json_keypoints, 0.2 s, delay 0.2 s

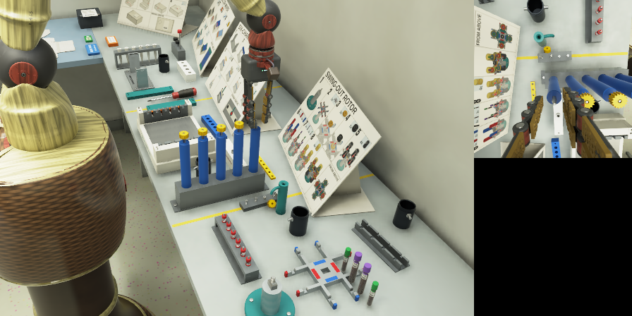R 578 -40 253, 0 -1 -100, -100 -1 0, 33. Base. Camera 121 -1006 886, 31 75 -59, 93 -36 3
{"arm": {"points": [578.1, -38.8, 373.2, 604.1, -39.5, 253.2, 551.4, -40.1, 253.3]}, "base": [0.0, 0.0, 0.000]}

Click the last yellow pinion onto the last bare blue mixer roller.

{"arm": {"points": [578.0, -39.1, 379.9, 603.9, -39.8, 259.8, 551.2, -40.4, 260.1]}, "base": [0.0, -0.1, 0.000]}
